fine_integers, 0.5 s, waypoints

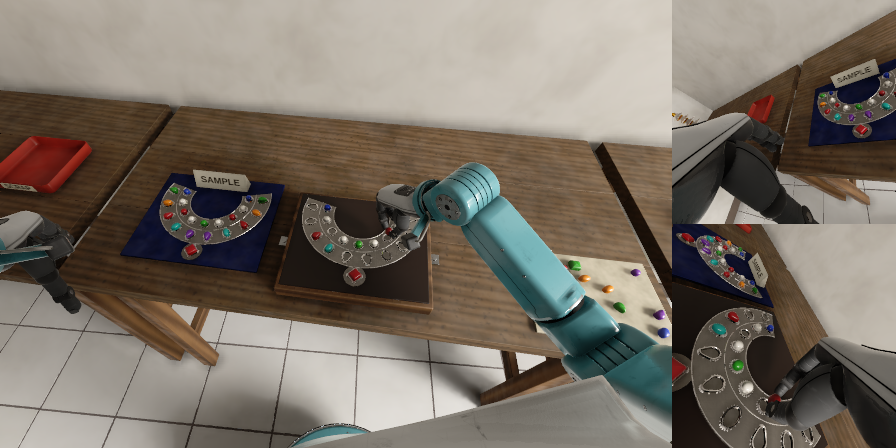R 475 -201 70, 2 0 -100, 94 34 2, 3, tips 15 33 124, 16 59 126, 7 44 72. L 412 302 199, 2 1 -100, -94 -34 -2, 96, tips 15 12 123, 21 -106 124, 4 -106 125. Base. Head -12 53. Camera 121 -16 594, 59 -13 -80, -21 -98 0
47517,-20053,7002,17912,25614,191,309,1505,3344,12445,1564,5904,12550,671,4402,7233,41235,30216,19938,-25568,17961,-131,9600,1519,1201,12309,2119,-10568,12423,407,-10622,12529,0,0,0,-2110,9253

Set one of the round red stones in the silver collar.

47397,-20051,5350,17916,25616,183,0,1526,3503,12394,1559,5689,12491,668,4394,7213,41239,30213,19940,-25568,17961,-133,9600,1519,1201,12309,2119,-10568,12423,407,-10622,12529,3,2,0,-2113,9254
